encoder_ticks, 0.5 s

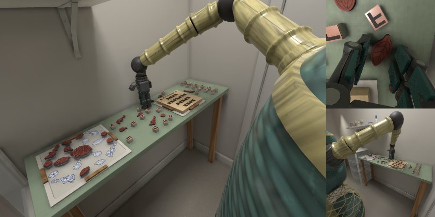R joints 123 35 36 90 -59 -60 -39, 826 -299 29, 0 0 -100, 95 -31 0, 40. Torso joints 503. Base. Camera 158 164 453, 64 -58 -51, -70 -71 -8
3447,2448,2452,3070,1376,1363,1604,40,503,0,0,2048

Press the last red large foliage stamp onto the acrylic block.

3441,2446,2449,3070,1375,1371,1607,40,503,0,0,2048
